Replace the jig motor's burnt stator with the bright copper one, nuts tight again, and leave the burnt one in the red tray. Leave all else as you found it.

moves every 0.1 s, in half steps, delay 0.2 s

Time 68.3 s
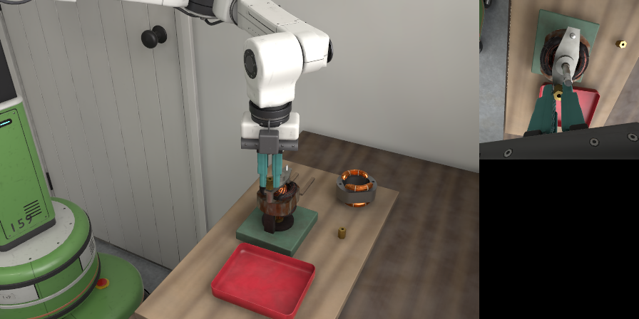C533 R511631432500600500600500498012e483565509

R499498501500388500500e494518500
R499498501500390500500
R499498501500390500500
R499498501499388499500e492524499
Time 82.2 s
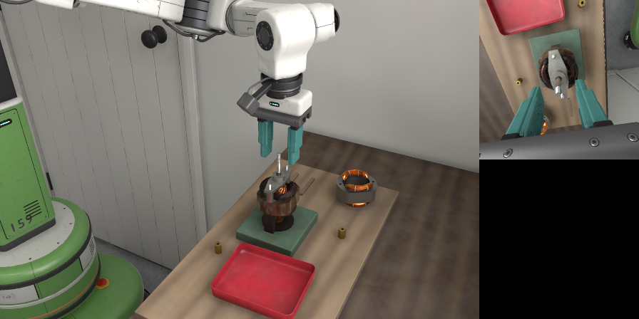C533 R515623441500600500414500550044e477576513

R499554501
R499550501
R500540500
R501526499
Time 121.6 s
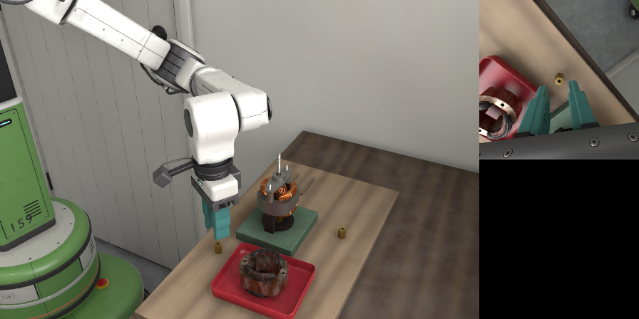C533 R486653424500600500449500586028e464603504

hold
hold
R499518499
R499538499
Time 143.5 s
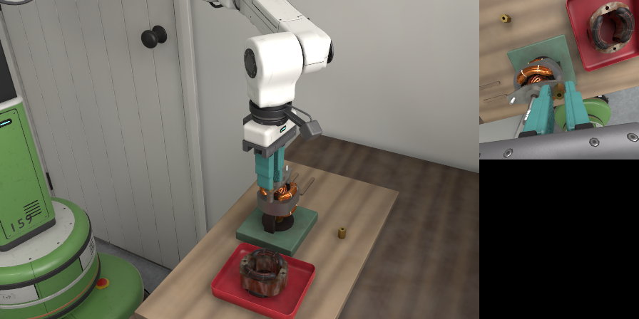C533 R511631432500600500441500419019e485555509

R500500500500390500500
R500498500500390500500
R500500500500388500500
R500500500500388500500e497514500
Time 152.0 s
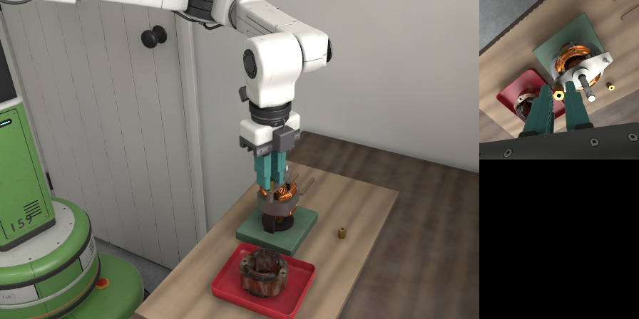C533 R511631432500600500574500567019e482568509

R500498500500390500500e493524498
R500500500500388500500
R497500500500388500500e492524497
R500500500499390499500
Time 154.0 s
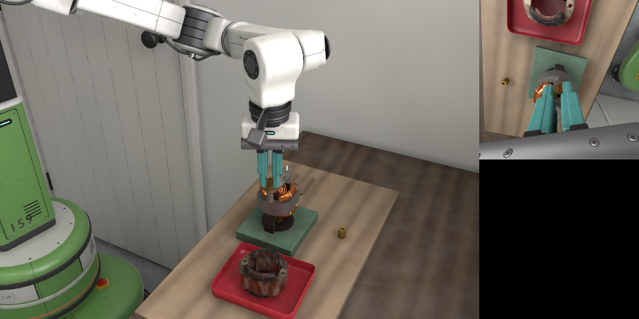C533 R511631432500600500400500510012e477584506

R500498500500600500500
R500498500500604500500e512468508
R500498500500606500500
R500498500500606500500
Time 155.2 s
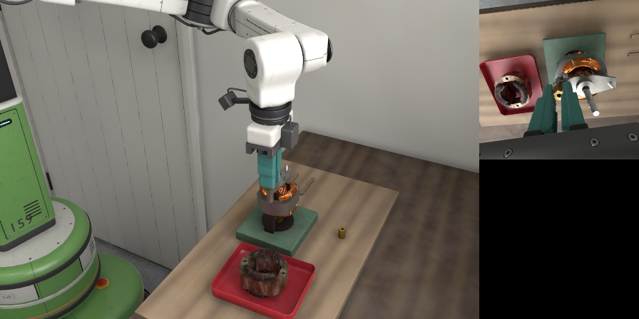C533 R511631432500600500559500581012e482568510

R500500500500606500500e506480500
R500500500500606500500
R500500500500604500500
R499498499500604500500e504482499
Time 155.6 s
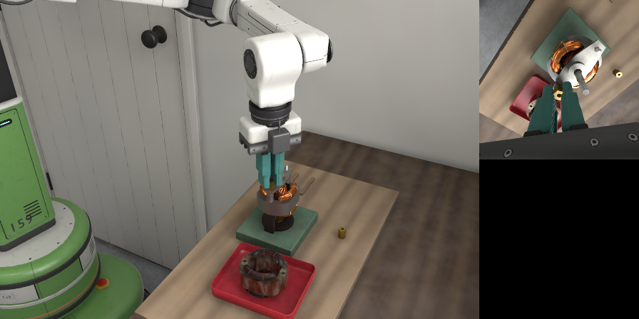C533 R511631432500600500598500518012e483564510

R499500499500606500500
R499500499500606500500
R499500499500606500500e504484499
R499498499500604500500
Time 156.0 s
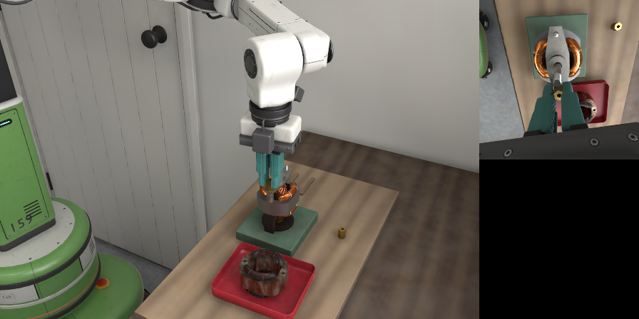C533 R511631432500600500583500445012e484561509

R499500499500604500500
R499500499500606500500e503486497
R499500499500606500500
R500500500500600500500
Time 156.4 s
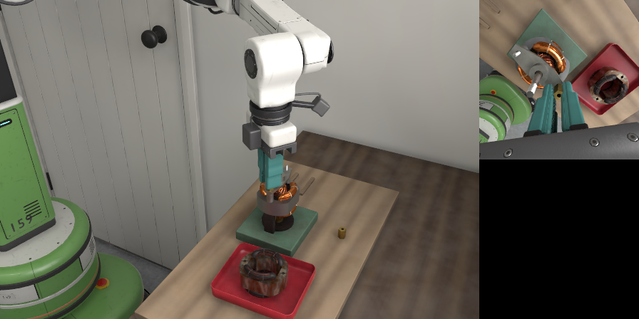C533 R511631432500600500523500403012e485558509

R500500500500564500500
R500498500500526500500
hold
hold
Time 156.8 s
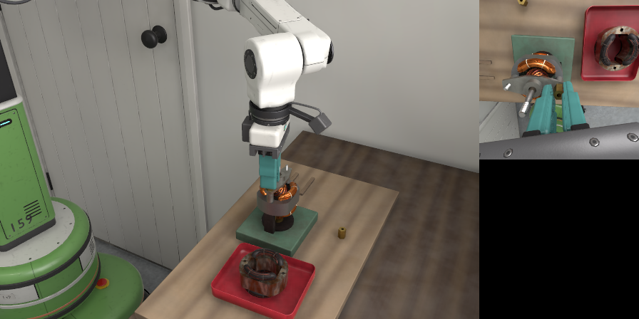C533 R511631432500600500469500405014e485556509

R500498500499500499510
R500498500499500499505
hold
hold
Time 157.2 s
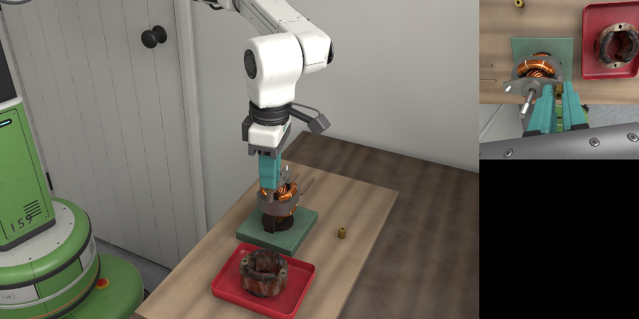C533 R511631432500600500467500406014e485557509

hold
hold
hold
hold
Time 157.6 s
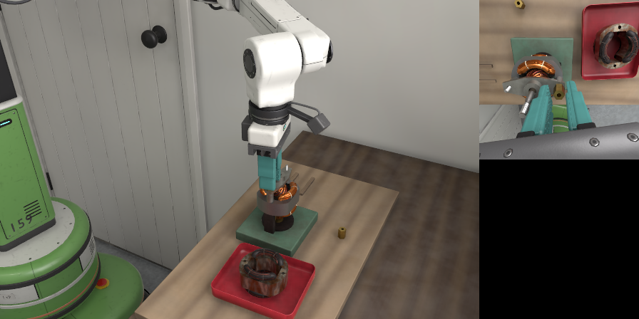C533 R511631432501600500467500406019e485556509

R499482499501492501500e500502500
R501466499501478501500e500506497
R512464492500448500500
R525476486500420500500
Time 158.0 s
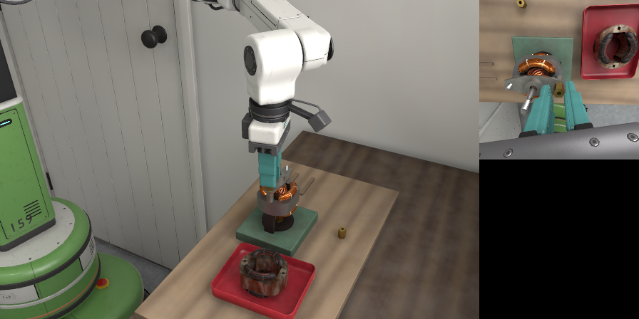C533 R511627432500600500474500404019e485557509

R542498481500404500500
R557518479500398500500e511518461
R566536484500398500500e510522457
R573548489500398500500e509528452
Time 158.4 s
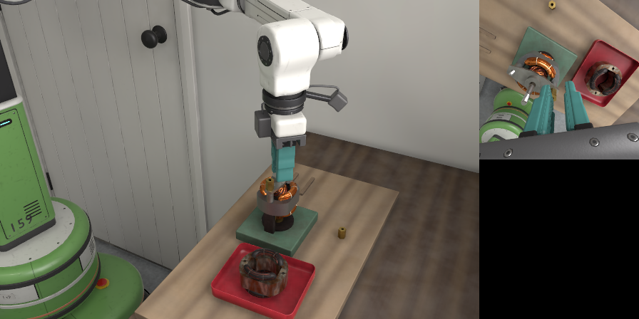C533 R519626428500600500537500407019e486560504

R575560500500400500500e503536458
R575568509500400497509e501538459
R568572520500398497500e498538464
R561572524500400497500e496538466
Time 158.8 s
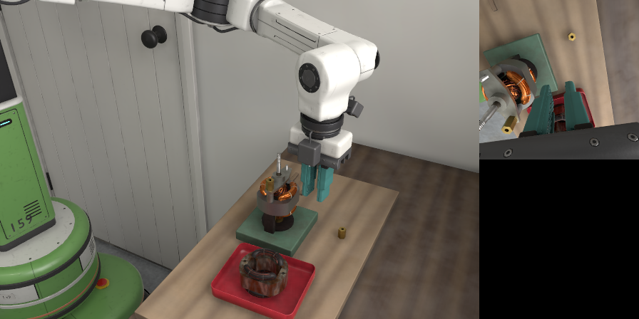C533 R533636427499600500585501448019e487564496

R548562524501406499500e495532470
R533550519501416499500e494526476
R519536513500434497500e495518486
R509522508499454499500
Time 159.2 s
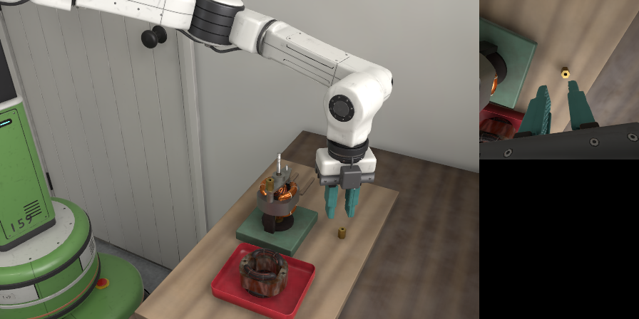C533 R544650432499600501599501516028e487572489

R503510503499476499500
hold
hold
hold
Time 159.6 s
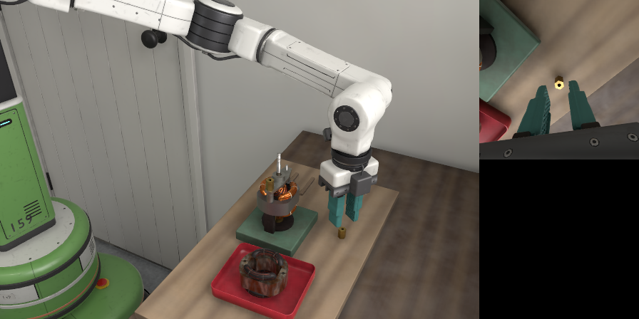C533 R546654433500600500590500543028e486575487

R500518500
R500538500
R499540499
R499530499
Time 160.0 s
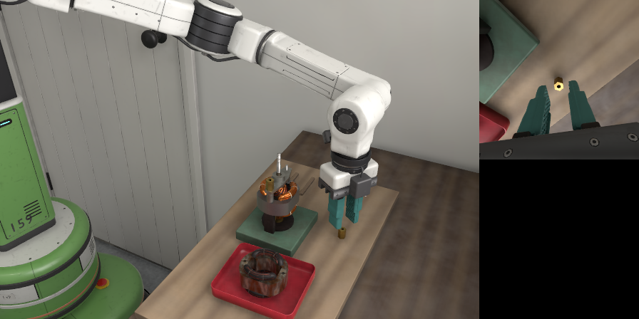C533 R546657433500600500590500543028e486575486

hold
R500506500
hold
R499500501500500500472
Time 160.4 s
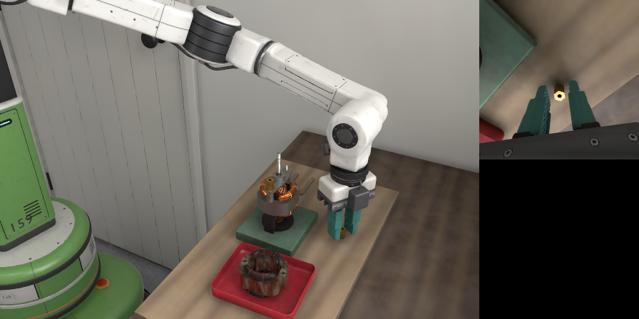C533 R546662433500600500590500543028e485579483

hold
hold
hold
hold
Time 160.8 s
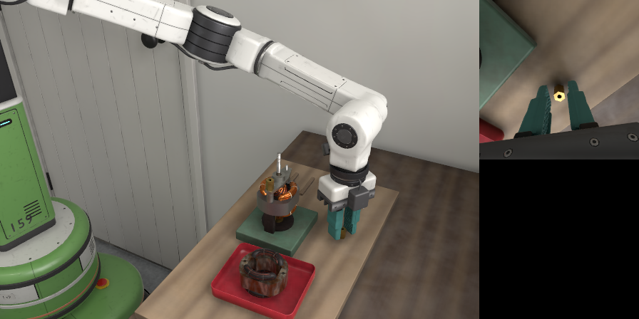C533 R546662433500600500590500543017e485579484

hold
hold
hold
R500480500500486500500
R499458501500470500500
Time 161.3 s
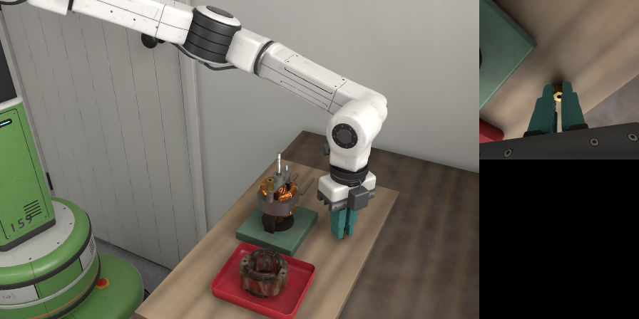C533 R546662433500600500590500543012e485579484

R493438504500442500500e508472530
R484430509500416500500e507470542
R472428514501400501500
R463428519500394503500
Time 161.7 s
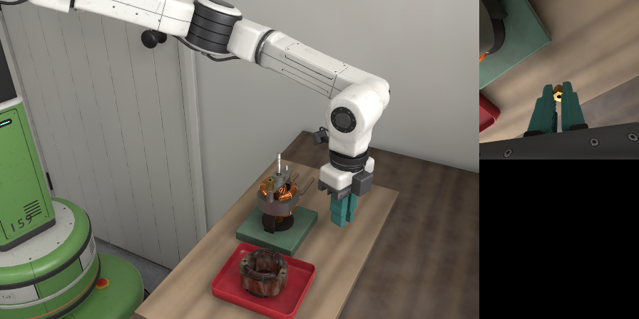C533 R545653434501600500573500568012e486576487

R458430521500394500500
R453434525500394500500e486488560
R449440527500394500500e484490557
R447446528499394501500e481500551
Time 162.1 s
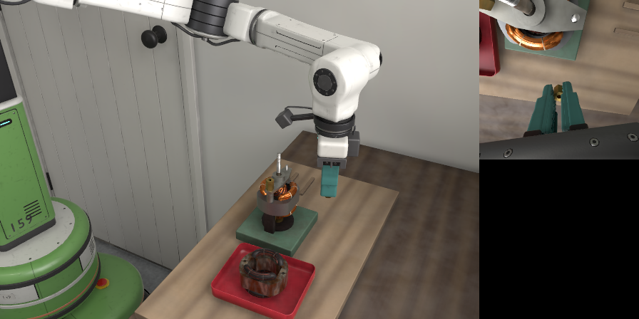C533 R536637438501600500497500600012e484571502

R449456527499392501500e479506545
R453466525500392503500e478512538
R460474522500394500500e480516529
R465482518500396500500e480522523
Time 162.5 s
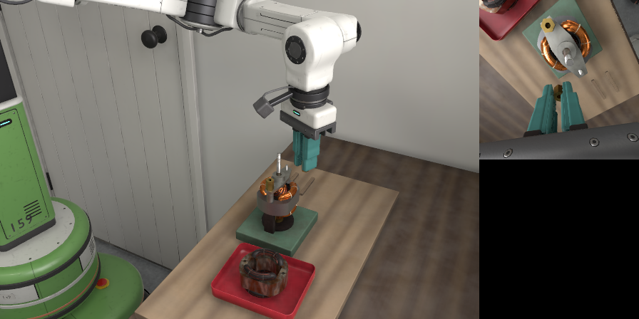C533 R526628444500600500435500576012e480572511

R474492513500404500500e484524515
R485500508500418500500e488522505
R493508504500444500500
R497512503500468500500
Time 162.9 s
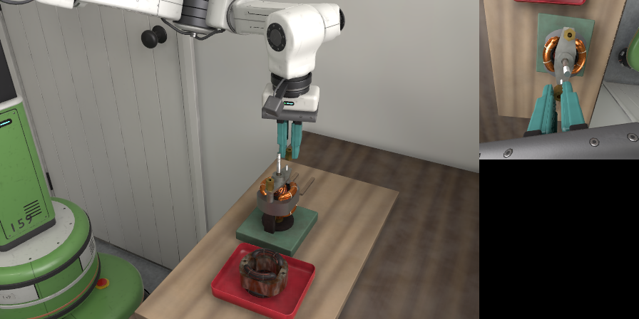C533 R520625447500600500401500515012e476576516

R499510501500486500500
hold
hold
R500506500
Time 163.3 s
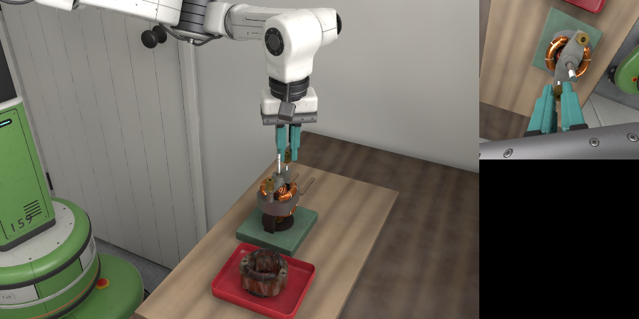C533 R519627447500600500400500493012e475579516

R500510497
R499514499
R500512500
hold
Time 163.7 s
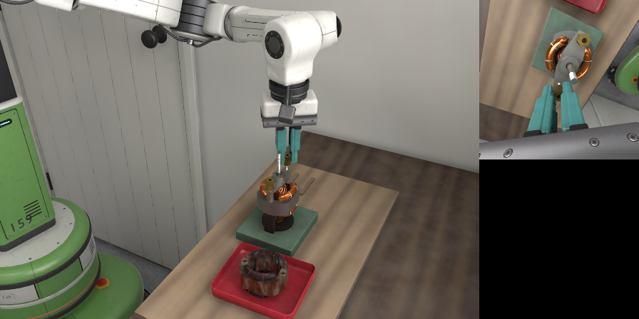C533 R519629447500600500400500494012e474580516

hold
hold
R499504499499500501500
R499508499499508501500
R500506500500544500500
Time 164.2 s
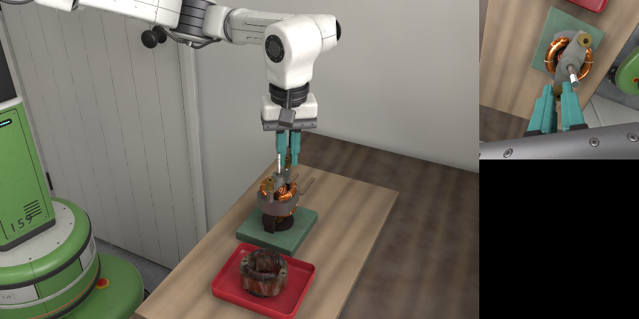C533 R520630447500600500400500494012e474580516

R500502500500586500500e507478507
R500502500500608500500
R500502500500612500500e509470508
R500502500500612500500
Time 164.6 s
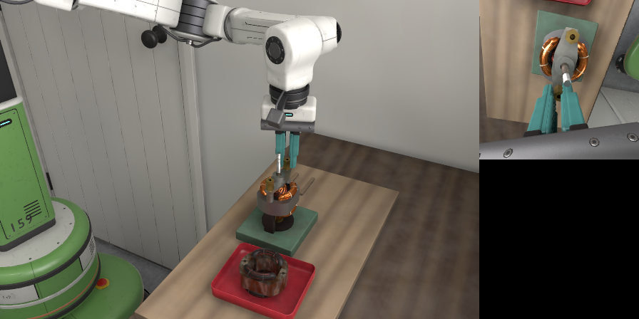C533 R519631447500600500406500534012e475577517

R500502500500612500500e508474506
R500502500500612500500
R500502500500612500500e507476505
R500502500500612500500
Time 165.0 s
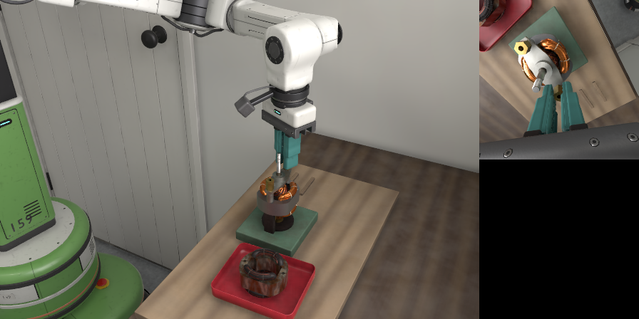C533 R519631447500600500450500587012e476573518

R500502500500612500500e505478503
R500502500500612500500
R500502500500612500500e506480500
R500502500500610500500
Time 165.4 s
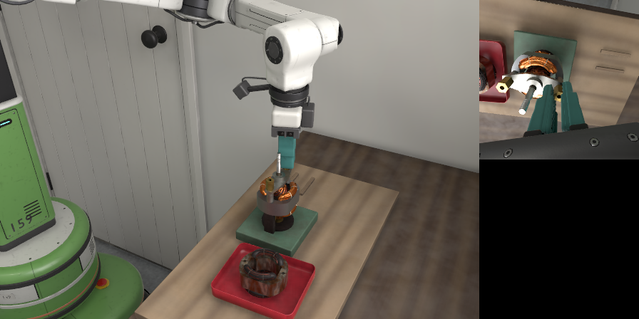C533 R519631447500600500528500596012e478569518

R500502500500610500500e506480500
R500502500500612500500
R500502500500612500500
R500502500500612500500e504484499
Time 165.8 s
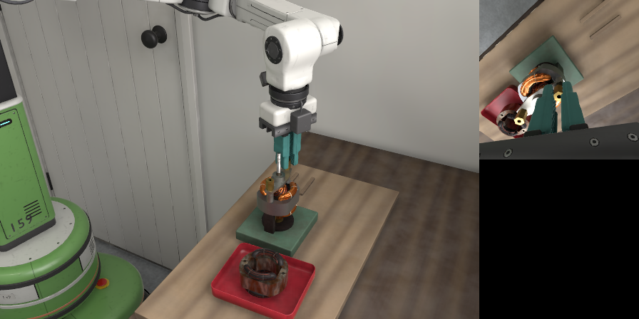C533 R519631447500600500588500547012e479564519

R500502500500612500500
R500502500500610500500
R500502500500610500500e504484499
R499502499500612500500
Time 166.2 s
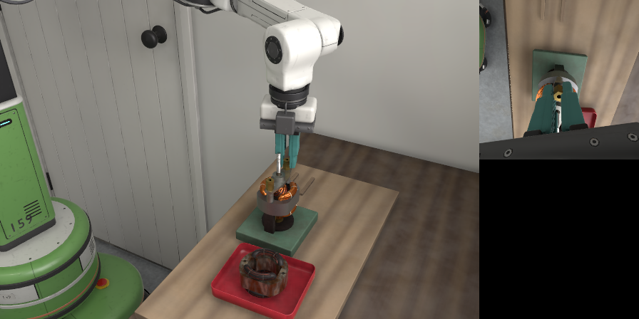C533 R520631447500600500591500459012e479561519

R499502499500612500500
R499502499500612500500e503492497
R500502500500612500500
R500502500500610500500e504488496
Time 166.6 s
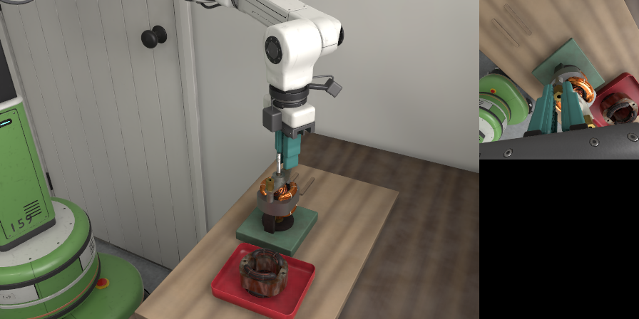C533 R520631447500600500533500406012e480558519

R500502500500602500510
R499502499500566500507
R500502500500526500500
hold
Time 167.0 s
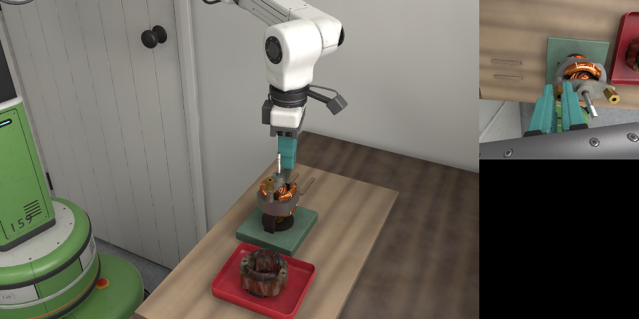C533 R520631447500600500460500408012e481556518

R500502500500500500500
hold
hold
hold
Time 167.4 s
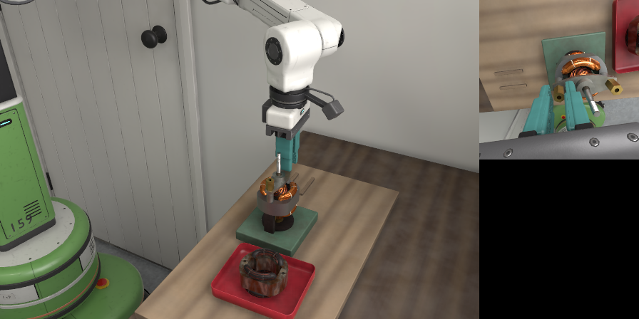C533 R520631447500600500455500411019e481556518

R500498500500454500500
R500498500500410500500e499504501
R499500501500390500500
R499500501500390500500
R497500500500388500500e497508503
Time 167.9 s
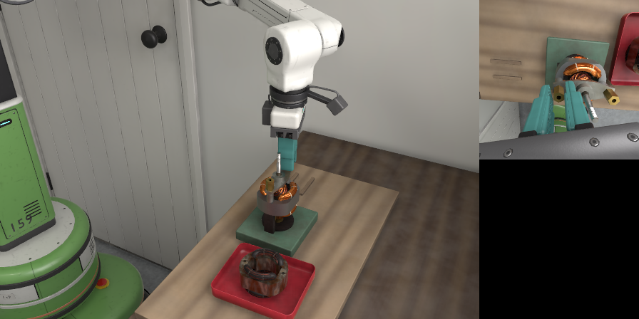C533 R520631447500600500485500401019e480557518

R500498500500388500500
R500498500500390500500
R500500500500390500500e499512499
R500498500501388501500
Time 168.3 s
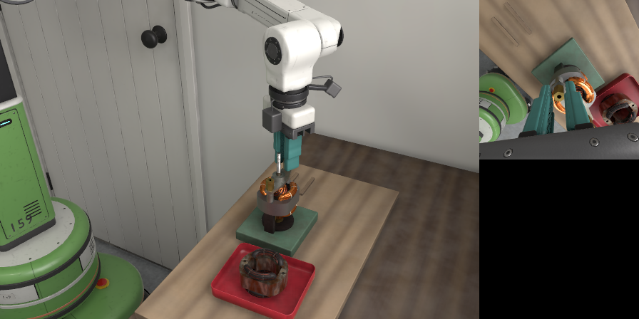C533 R520631447500600500569500427019e480560519

R500498500500388500500
R499500499500388500500e497512500
R499500499500390500500
R500498500500390500500
